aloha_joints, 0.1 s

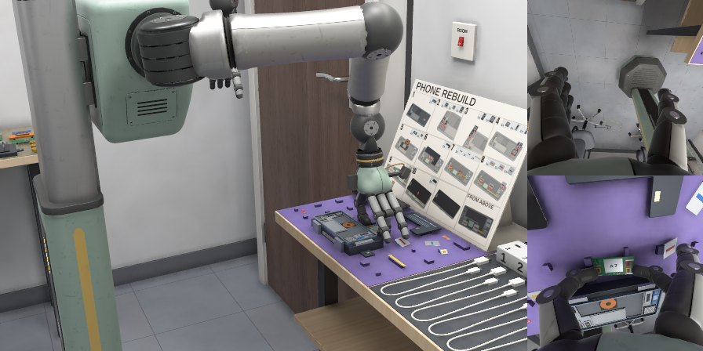R joints 96 21 -126 94 -64 0 -107, 517 -177 9, 0 -15 -99, -3 -99 15, 45, tips 0 -33 130, 23 89 140, 0 30 133, -23 91 138. L joints 149 67 -137 133 -83 21 -122, 379 349 254, 0 0 -100, 0 -100 0, 126, tips 0 76 145, 23 -74 147, 0 -74 147, -23 -74 147. Torso joints 708. Base. Camera -225 -1324 632, 36 87 -34, 92 -40 -4
[2.595, 1.173, -2.388, 2.315, -1.457, 0.359, -2.131, 1.00, 0.000, 0.076, 0.145, 0.023, -0.074, 0.147, 0.000, -0.074, 0.147, -0.023, -0.074, 0.147, 1.670, 0.367, -2.206, 1.634, -1.114, 0.007, -1.866, 0.36, 0.000, -0.033, 0.130, 0.023, 0.089, 0.140, 0.000, 0.030, 0.133, -0.023, 0.091, 0.138, 0.708, 0.000, 0.000, 0.000]

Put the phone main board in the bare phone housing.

[2.595, 1.173, -2.388, 2.315, -1.457, 0.359, -2.132, 1.00, 0.000, 0.076, 0.145, 0.023, -0.074, 0.147, 0.000, -0.074, 0.147, -0.023, -0.074, 0.147, 1.683, 0.372, -2.199, 1.646, -1.124, 0.014, -1.861, 0.33, 0.000, -0.032, 0.131, 0.023, 0.087, 0.141, 0.000, 0.029, 0.132, -0.023, 0.092, 0.138, 0.708, 0.000, 0.000, 0.000]
